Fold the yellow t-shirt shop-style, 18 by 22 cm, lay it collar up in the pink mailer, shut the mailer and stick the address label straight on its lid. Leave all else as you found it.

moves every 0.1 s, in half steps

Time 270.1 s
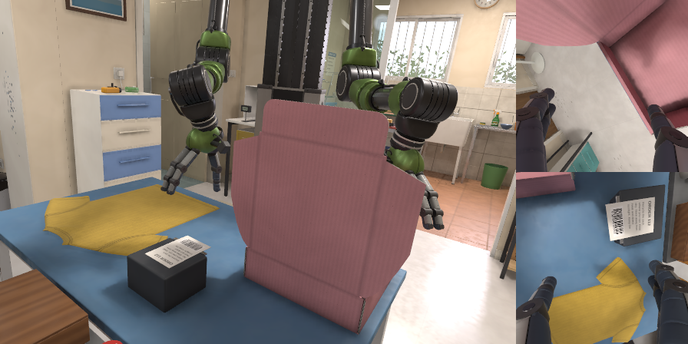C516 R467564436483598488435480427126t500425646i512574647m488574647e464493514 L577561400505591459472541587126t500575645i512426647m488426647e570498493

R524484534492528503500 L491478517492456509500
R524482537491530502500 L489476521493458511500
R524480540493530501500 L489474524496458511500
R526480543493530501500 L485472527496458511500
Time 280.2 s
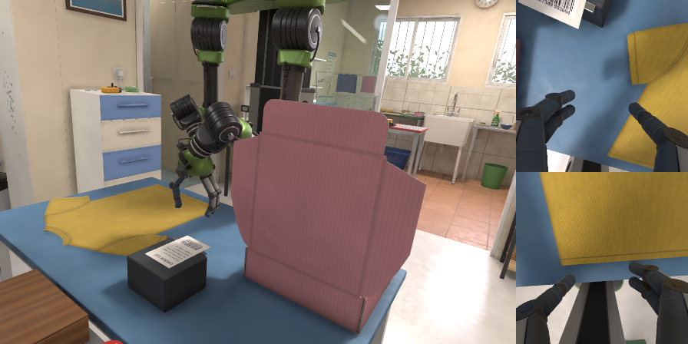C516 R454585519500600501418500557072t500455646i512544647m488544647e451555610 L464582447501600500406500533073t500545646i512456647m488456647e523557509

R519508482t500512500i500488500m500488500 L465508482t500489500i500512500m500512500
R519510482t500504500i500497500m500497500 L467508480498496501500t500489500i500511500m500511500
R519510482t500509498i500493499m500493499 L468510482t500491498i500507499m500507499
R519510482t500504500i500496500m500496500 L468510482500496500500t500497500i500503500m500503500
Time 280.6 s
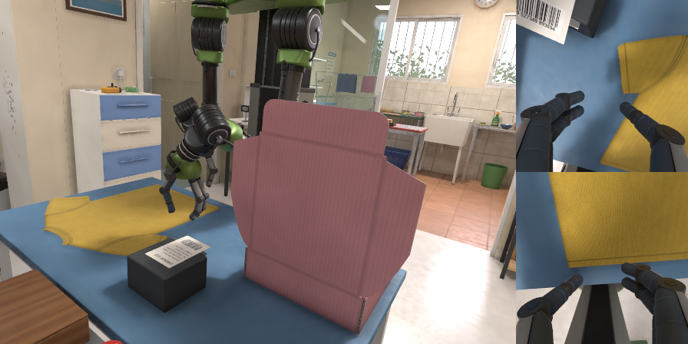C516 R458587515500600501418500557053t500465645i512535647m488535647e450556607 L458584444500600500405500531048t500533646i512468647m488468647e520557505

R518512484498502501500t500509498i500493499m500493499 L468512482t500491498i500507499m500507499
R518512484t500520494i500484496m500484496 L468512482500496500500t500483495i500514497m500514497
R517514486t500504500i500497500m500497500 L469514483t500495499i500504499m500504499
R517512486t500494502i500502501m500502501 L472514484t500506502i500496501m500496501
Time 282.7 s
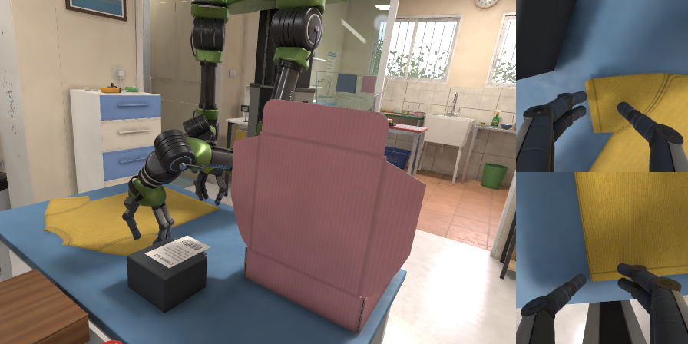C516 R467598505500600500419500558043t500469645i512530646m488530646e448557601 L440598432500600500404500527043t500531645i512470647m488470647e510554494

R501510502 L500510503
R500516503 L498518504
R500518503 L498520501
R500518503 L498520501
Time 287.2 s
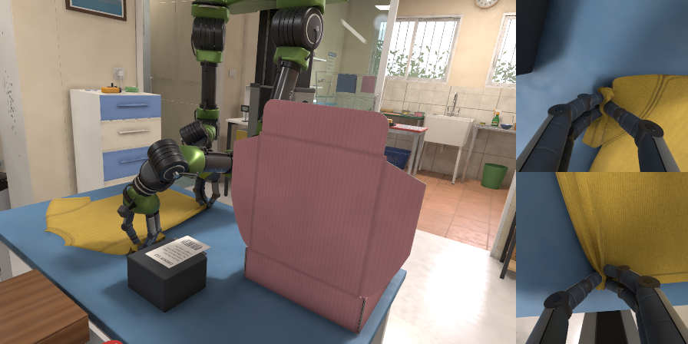C516 R464604508500600500419500558002t500491646i512510647m488510647e448556604 L435604433500600499404500527000t500511646i512494647m488495648e509554494

R501504502t500508497i500495498m500495498 Lt500499500i500506499
Rt500520490i500485493m500487493 Lt500493497i500505497m500509496
Rt500529481i500477488m500479488 Lt500481491i500513493m500519491
Rt500531478i500475486m500476486 Lt500471483i500521487m500527485
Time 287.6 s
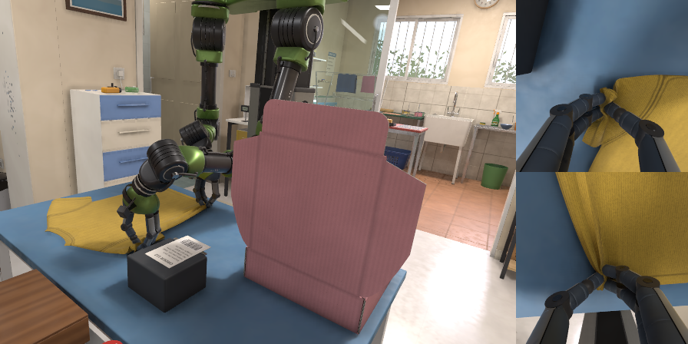C516 R464604508500600500419500558000t500494645i512509646m488509646e448556604 L435604433500600499404500527000t500510645i512496646m488497647e509554494

Rt500530479i500476487m500476487 Lt500469481i500523486m500527484
Rt500529480 Lt500470481
Lm500526484
hold
R500502503 L501500502
R500500503 L498498504
R498500504499500498500 L497492505
R498498504 L495488507499502498500
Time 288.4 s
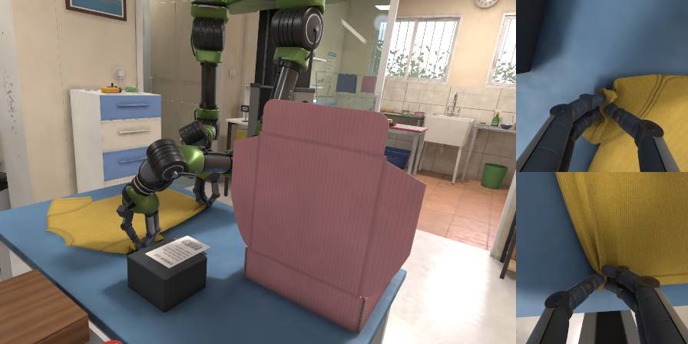C516 R464604508500600500419500558000t500495645i512508646m488509646e448556604 L435603434500600499404500527000t500509645i512497646m488498647e509554494

R498496504498500497500 L492484506
R498494504 L489482509499502496500
R497494505498500497500 L487480510499504496500
R495492504498500497500 L486478511498504497500
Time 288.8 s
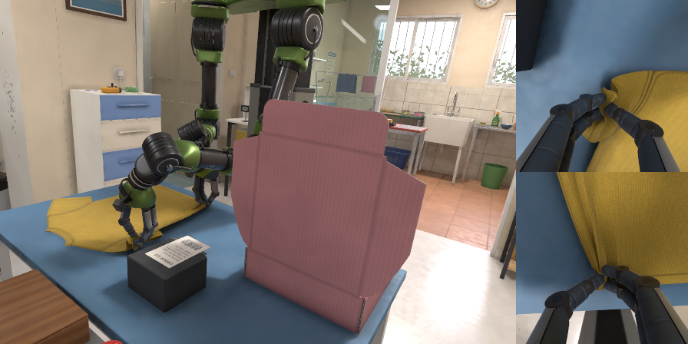C516 R463603508502600499419502558000t500495645i512508646m488509646e448556605 L433600435502600499404503529000t500509645i512497646m488498647e507553493

R495492504498500497500 L484476512498504497500
R495492504498500497500 L483474514498504497500
R495492507496500495500 L480472516498506494500
R493492508495500494500 L478472517497506492500
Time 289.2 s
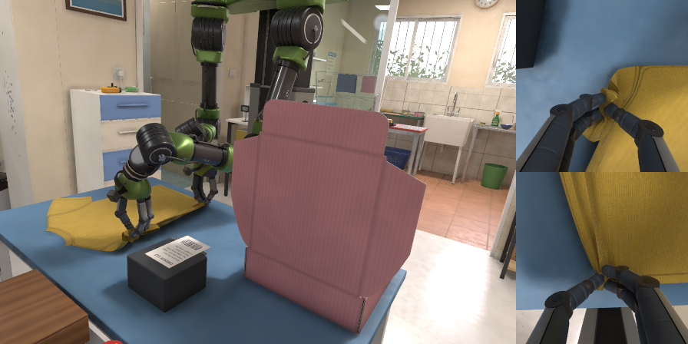C516 R462601509505600497419506558000t500495645i512508646m488509646e449556606 L430596437505600497405506532000t500509645i512497646m488498647e505553493

R492492509494500492500 L476470519497508492500
R493492508494500492500 L475468520494508492500
R493492508494500492500 L473468521494510492500
R493492508494502492500 L472470522495508491500
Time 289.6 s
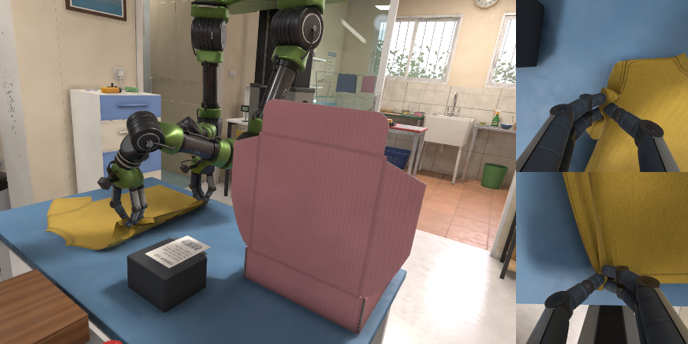C516 R461600510509599493419512558000t500495645i512508646m488509646e450556609 L425591440510599493408511537000t500509644i512497646m488498647e501552492

R492492509494500492500 L472472522495508491500
R491494507493500491500 L472474522495508491500
R489494509493500491500 L469476525494510489500
R489494509491500489500 L469478525493510488500
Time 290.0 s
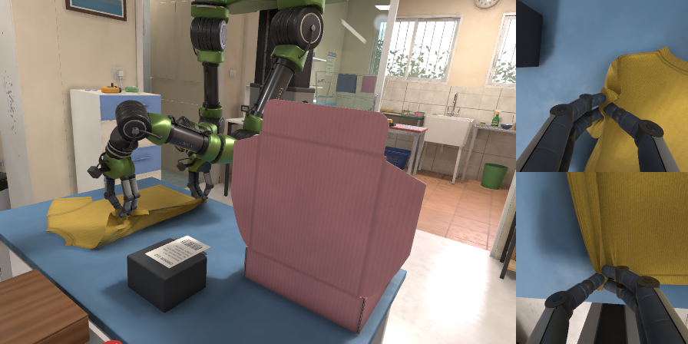C516 R460599511514598490420518557000t500495645i512508646m488509646e452555612 L421587443514598490410517540000t500509644i512497646m488498647e496550491

R489496511491500489500 L467480526493510488500
R489496511493500488500 L465482527493510488500
R489496511493500488500 L465486527495510487500
R487498510490500487500 L465488527495508487500
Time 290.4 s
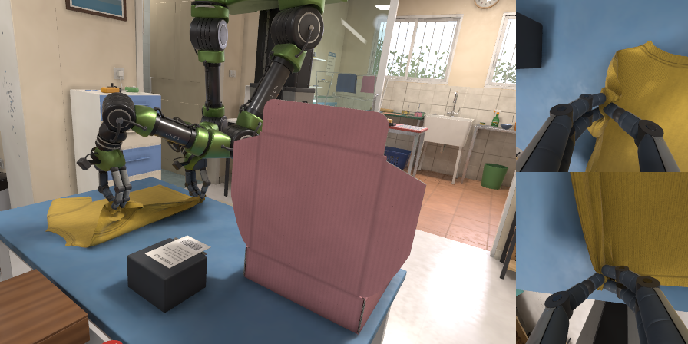C516 R457598513522596484422527556000t500495645i512508645m488509646e454554614 L414584448523596485415527545000t500509644i512497646m488498647e489547491

R491498507493500491500 L475494520494506489500
R497500505 L487496513
hold
L501498502
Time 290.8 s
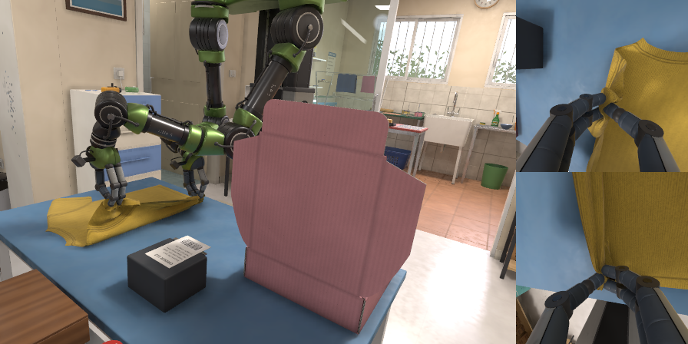C516 R456598513526595482423531555000t500495645i512508645m488508646e456554615 L411583450526595482417531546000t500509644i512497646m488498647e486546492

hold
hold
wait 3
R497498502496500495500 L487500510498504494500
R494498505493500491500 L476502519494508489500
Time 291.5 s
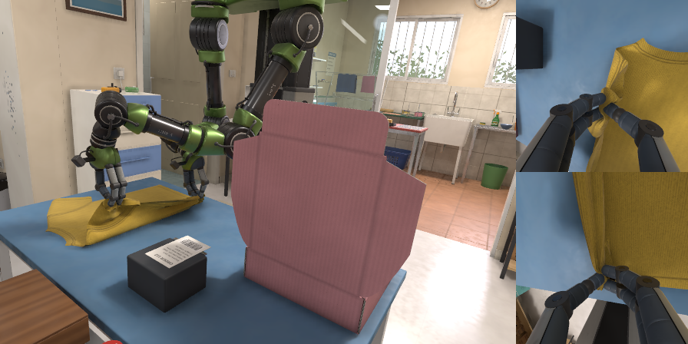C516 R456598513526595482423532555000t500495645i512508645m488508646e456554615 L411583450526595482417532547000t500509644i512497646m488498647e485546492

R491500507489500486500 L464506526492510483500t500471482
R491502507489500486500 L464512528492510483500
R492504509489500486500 L464514528492510483500
R493504508489500486500 L467518526493508485500
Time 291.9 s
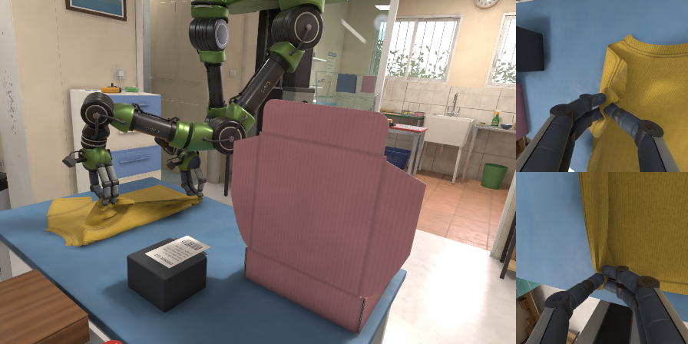C516 R455598514534591476426542553000t500495645i512508645m488508646e459554615 L405585455534591476424542550000t500509644i512497646m488498647e478542493

R493504508489500486500 L469520525493508485500
R493504508492500486500 L469520525493508485500
R493504508493500488500 L469522525495508487500
R494504505491502489500i500477488 L470524523495506487500
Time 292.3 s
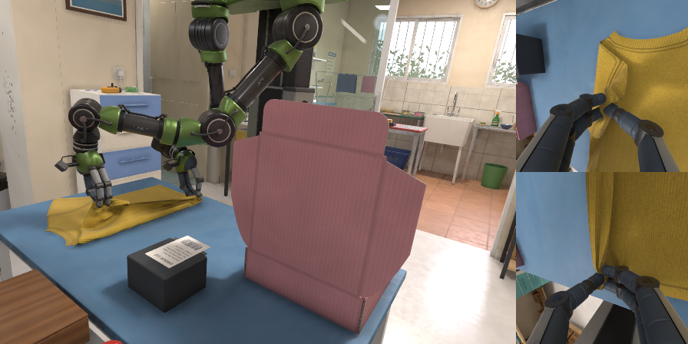C516 R453599515541586471430551550000t500495645i512508645m488508646e462553615 L399589459542586471431551551000t500509644i512497646m488498647e470537494

R494506505491500489500 L472526522496504488500
R495506507491500489500 L475526520494504489500
R497506505493500491500 L478524520495504491500
R498504504494500492500 L481524518495504491500
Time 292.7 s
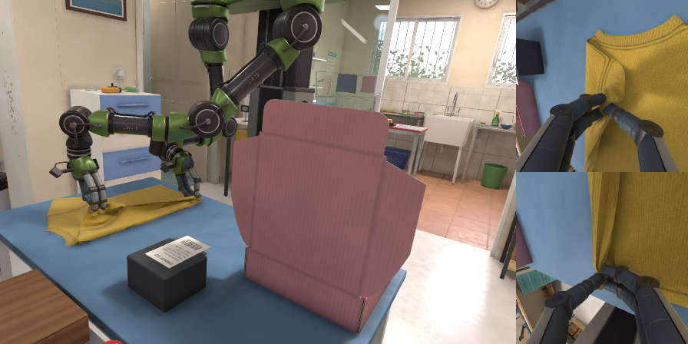C516 R452600516546582467433557548000t500495645i512508645m488508646e463553614 L395593462547582467436557551000t500509644i512497646m488498647e462531495

R498504504495500494500 L481522515497504492500
R498502504495500494500 L483522514497504492500
R498504504495500494500 L486520511498504494500
R498504501495500494500 L487518510498504494500
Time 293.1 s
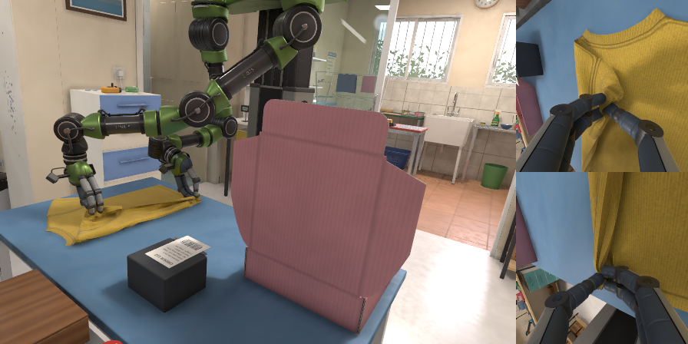C516 R452600517550579464436561546000t500495645i512508645m488508646e464553613 L391597464550579464440561551000t500509644i512497646m488498647e455524496

L489516509
R501502502498500497500 L493512508498502497500
R501500502
L500502503
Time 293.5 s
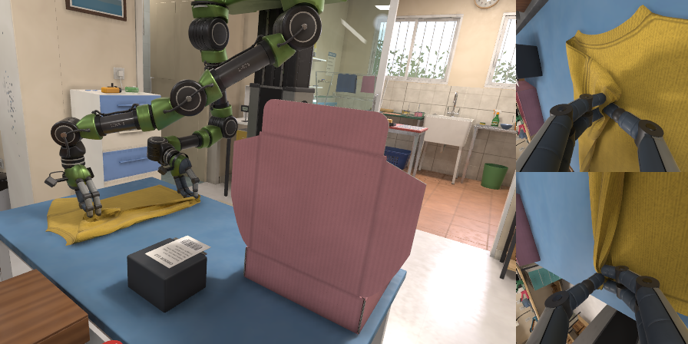C516 R451601517552577462438564544000t500495645i512508645m488508646e464554612 L389600466552576462443564551000t500509644i512497646m488498647e450517496

hold
hold
hold
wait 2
R503500500 L504496499
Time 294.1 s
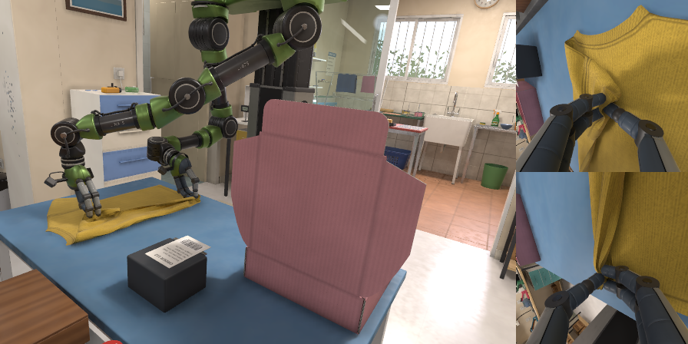C516 R451601517552577462438564544000t500495645i512508645m488508646e464554612 L389601466552577462443564551000t500509644i512497646m488498647e449516496

R504500499
hold
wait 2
Rt500528481m500477488 Lt500472482i500522487
Rt500517489i500487494m500487493 Lt500482490i500511493m500514491
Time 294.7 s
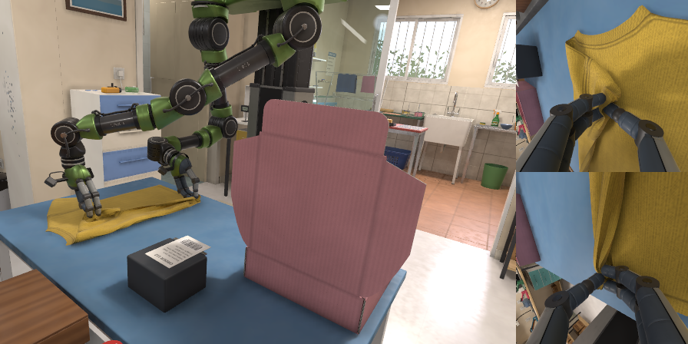C516 R451601517552577462438564545000t500495645i512508645m488508646e464554612 L389600466552577462443564552000t500509644i512497646m488498647e449516496

Rt500494498i500507499m500506499 Lt500504498i500490499m500491498
Rt500477501i500520501m500520501 Lt500520501i500476501m500479499
Rt500474501i500523501m500523501 Lt500524502i500473501m500475500
Rt500478502i500519502 Lt500520502m500477500
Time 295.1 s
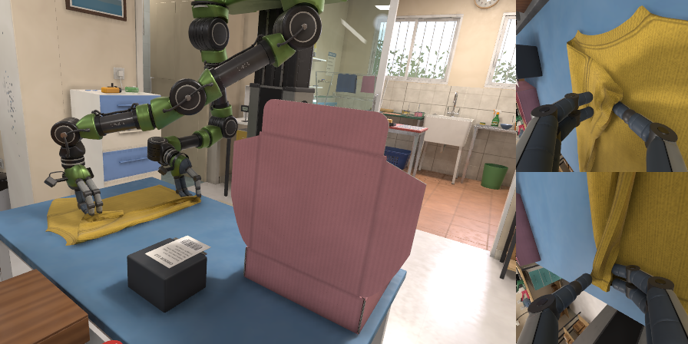C516 R452601517552576462438564544033t500473645i512523646m488523646e464554612 L389600466552577462443564551033t500526645i512475646m488478646e449516496

Rt500491501i500510501 Lt500508501i500491501m500488501
Rt500498500i500508501m500509501 Lt500505500i500498500
Ri500508501 Lt500505501
Ri500509501m500509502
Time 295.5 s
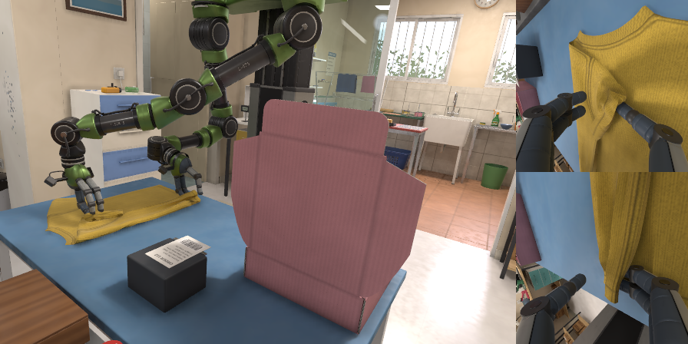C516 R452600517552577462438564544041t500469645i512526646m488526645e464554612 L389600466552577462443564551042t500529645i512470646m488470647e449516496

Ri500509501m500510502 Lm500501500
R500504503i500510502m500510502 Lt500506501
Ri500510502m500511502 L501502502
R498504504i500510502 L500500503t500506501
R498504504i500510502m500511502 L499500506t500507502
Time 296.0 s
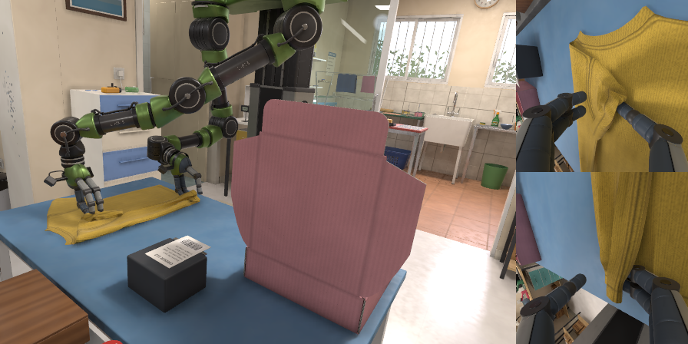C516 R451600517552577462437564544042t500469645i512528646m488528646e464554612 L389600466552577462443564551042t500529645i512470646m488470647e449515496

R494502505i500511502m500511502 L498498507
R493500508m500512502 L496496508
R492496509 L493492508t500507501
R490492510i500510501 L490490510
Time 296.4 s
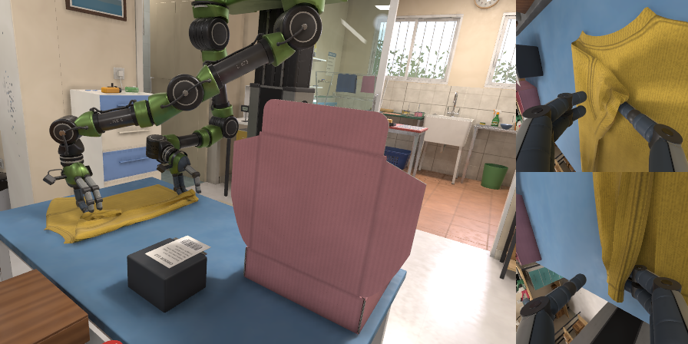C516 R450599518552577462437564544046t500469645i512532647m488531647e465554612 L388599467552577462443564551046t500533646i512470646m488470647e447513496

R487488510507502505500 L487484510505498506500
R486482511511502511500 L489480511508494514500t500502500
R486476511515502516500i500503500m500504500 L490472510509492521500t500499500
R484468512516502518500i500496499m500498499 L490466510510490523500t500496499
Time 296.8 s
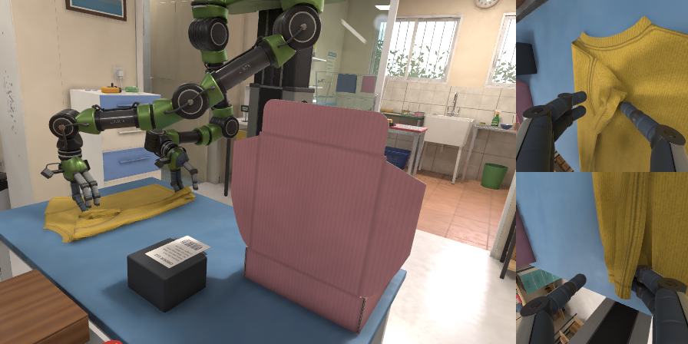C516 R447597520547581466435558548053t500469645i512538648m488538648e466553612 L385596469548581467438558552049t500536646i512470646m488470647e451519496

R481464512518504519500i500493499m500493499 L487460510511490524500t500495499
R479460512519504521500i500493499m500492499 L483458511511490524500
R477460513517504522500 L481458512511492524500
R476460514517504522500i500497500 L481460512511492524500
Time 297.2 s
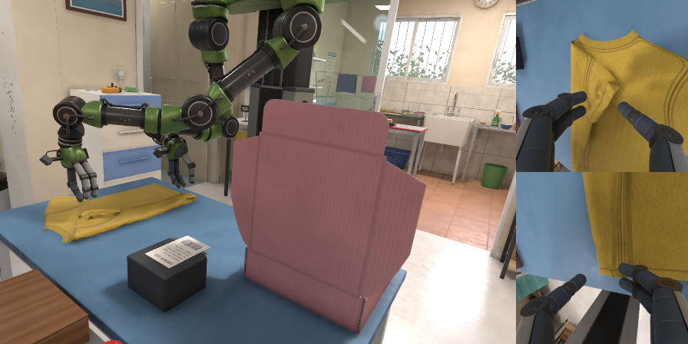C516 R442590522535590475429543556045t500469645i512531646m488531647e465553613 L381589471535590475426543552044t500531645i512470646m488470647e458527496

R474464515518506519500 L480460513511490524500
R474466515518508519500 L478462514511488524500
R472468517518510519500 L478464514513488523500
R472468517518510519500 L478466514513488523500
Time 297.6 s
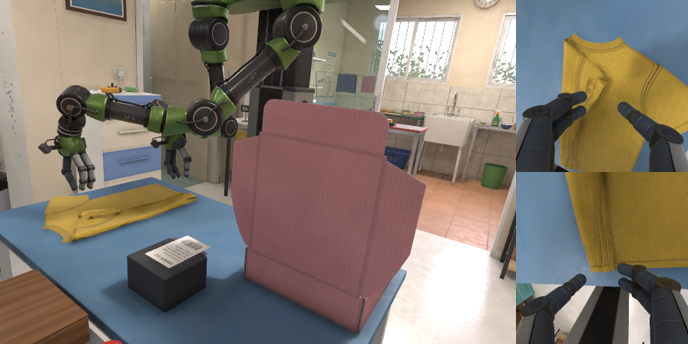C516 R438585525524595482428530562044t500469645i512530647m488530647e464554612 L377583473525595483418530549044t500531645i512470646m488470647e461530496

R470470516516510518500 L478466514512490521500
R471474515514508517500 L478470514510490520500
R473476514512508516500 L481474515511490517500
R477480513511506514500 L484476512510492515500
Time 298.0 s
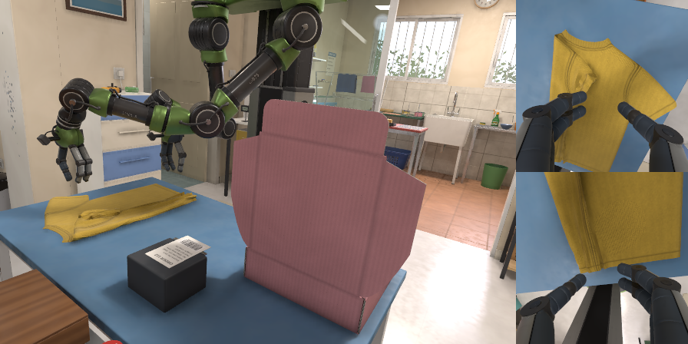C516 R431580528512599491429515569044t500469645i512530647m488530647e463554610 L372578476513599492412515545044t500531645i512470646m488470647e463532496

R481484512511506511500 L486480511507494512500
R486488508509504508500 L491484507505496509500
R492492506 L494490505
L498494504502498503500
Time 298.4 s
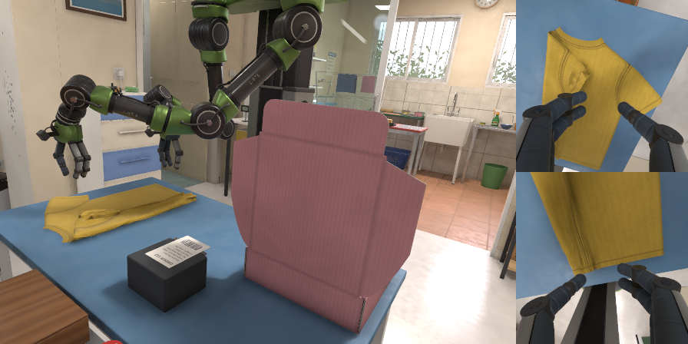C516 R429578530508600495430509571044t500469645i512530647m488530647e461555609 L370575478508600495410509543044t500531645i512470646m488470647e464532496

R501498502 L501498502
hold
hold
R503504500 L503504500
R503518500e499518498 L503516500e499516498
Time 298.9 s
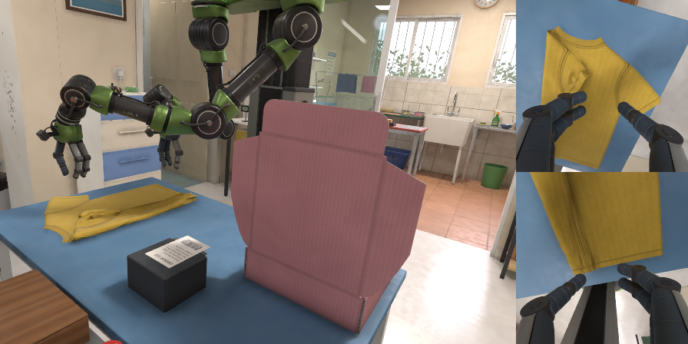C516 R429578530508600495430509571044t500469645i512530647m488530647e461555609 L370575478507600495410509543044t500531645i512470646m488470647e464533496

R503536500e500536500 L503536500e499534498
R502552499e500550500 L503552500e500550500
R500556500e500552500 L503556500e500552500
R500552500e500552500 L503552500e500550500
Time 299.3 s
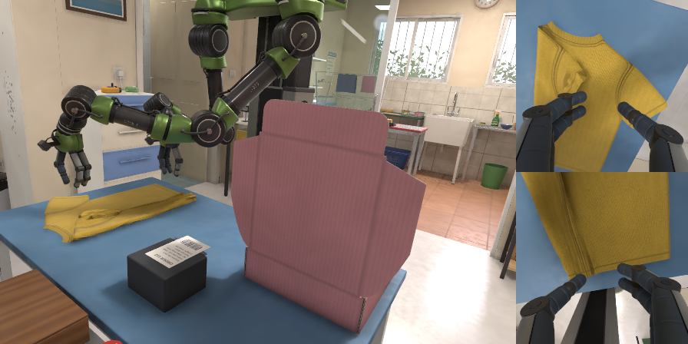C516 R429586530508600495430509571044t500469645i512530647m488530647e461562609 L370583478508600495410509543044t500531645i512470646m488470647e464540496

R503538500e498550497 L503538500e497546500
hold
hold
hold
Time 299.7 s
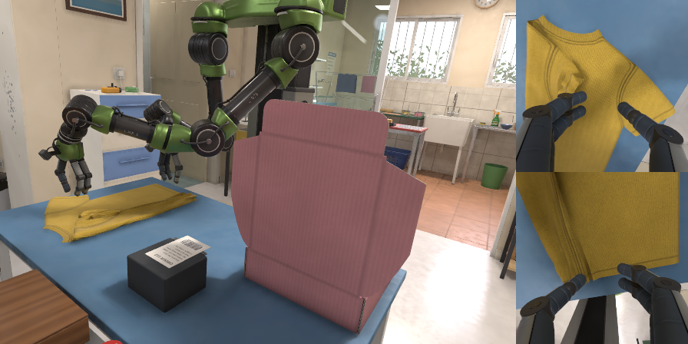C516 R429591530508600495430509571044t500469645i512530647m488530647e461568609 L370588478508600495410509543044t500531645i512470646m488470647e464546496

hold
hold
R495500507501502502500t500505500i500495500m500495500 L496500508500502500500t500495500i500504500m500505500
R487500515 L491500517501504502500t500492498i500506499m500507498
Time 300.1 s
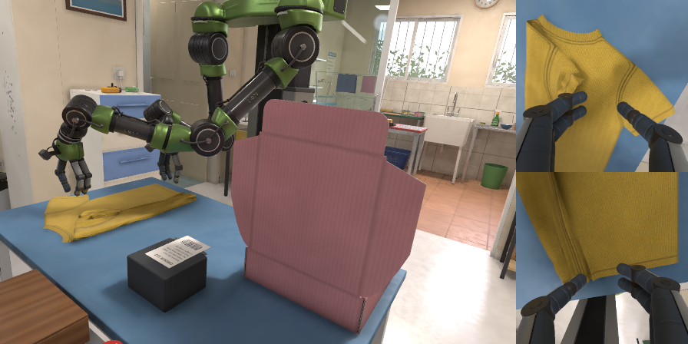C516 R428591530508600495431509571040t500471645i512528647m488528647e461568609 L370588478508600495410509543040t500529645i512472646m488472647e464545496

R477500523502504503500i500495500m500495500 L482500529502508503500t500497500i500502500m500504500
R472502529502506503500t500503500 L477500536502510503500t500492498i500506499m500507498
R466504534504508505500t500512496i500490497m500490497 L471504541502512506500t500484495i500512497m500513497
R463504537502510506500t500504499i500497499m500497499 L469508545504514505500t500501501i500500501m500499501
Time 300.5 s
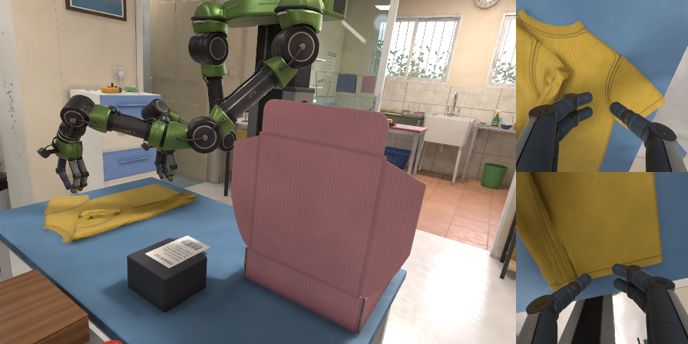C516 R423591535506600496433506574025t500479644i512521645m488521645e464567608 L365589484505600496413506549018t500517642i512481645m488482645e462544497

R461506538503510508500t500511497i500491498m500491498 L469512545504514505500
R463506537505510506500t500495502i500504501m500503501 L469512542504514505500m500492502
R463510534505510506500 L469514542505514506500
R465510533505508506500i500505502 L471516541505514506500i500499500
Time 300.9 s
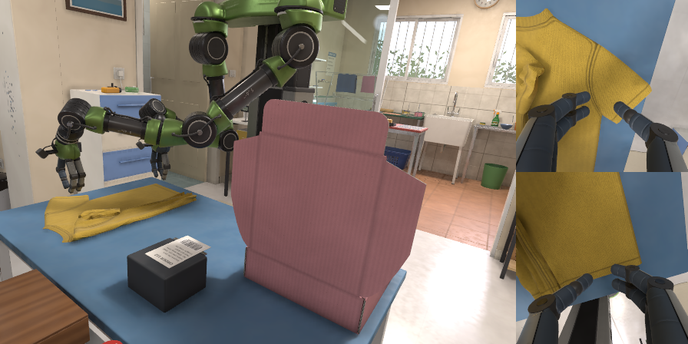C516 R416592541502600498437503578025t500479644i512521646m488521646e467567607 L360591491503600498417503555033t500525646i512475647m488475647e458540499

R466512532504508505500 L471516538502514506500
R466514532504508505500 L472520535501512504500
R469520529502508503500 L473522534501512502500
R474524525501506502500 L477526529501510502500
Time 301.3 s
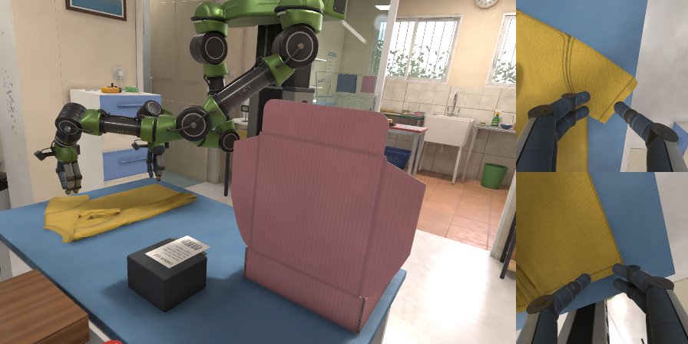C516 R409596547500600500441500581030t500476645i512523647m488523646e468567605 L354596498501600499422501563034t500526646i512475647m488475647e453536501

R479524519500506500500 L482524522501508502500
R485520514 L488522517
R492512509
L498504504
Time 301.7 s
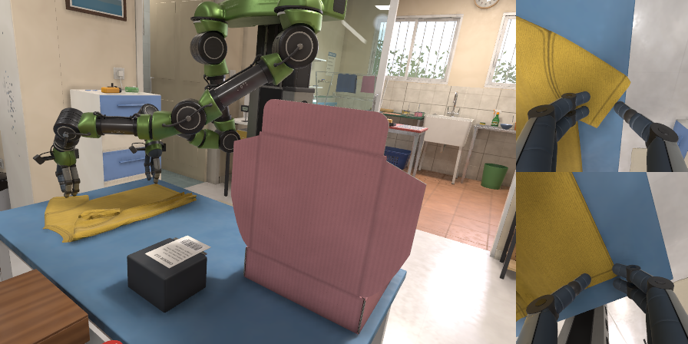C516 R406599549500600500443500582030t500476645i512523647m488523646e469567604 L351599501500600500424500565034t500526646i512475647m488475647e450531502

hold
hold
L503498500
R502500499 L503500500500502500500
R502504499 L503502500
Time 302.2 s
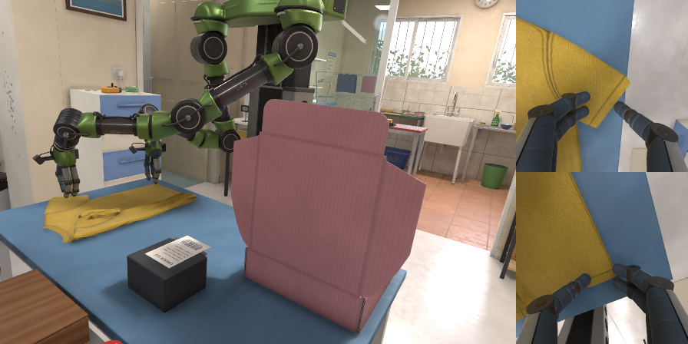C516 R406599549500600500443500582030t500476645i512523647m488523646e469567604 L351599501500600500424500565034t500526646i512475647m488475647e450531502

R500508497 L503506500
R500512497 L503510500
R499514496 L503514500
R499514496 L502514499
